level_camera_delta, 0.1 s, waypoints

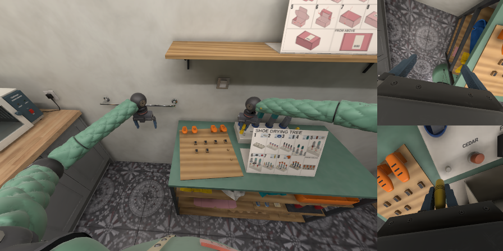R 385 662 645, 0 100 0, 97 0 -23, 24. L -286 627 631, 0 100 0, 100 0 0, 110. Base. Camera 1633, 0 70 71, 100 0 0

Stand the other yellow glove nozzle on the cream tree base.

R535508516501500499490 L500500500500500500500 B500500500
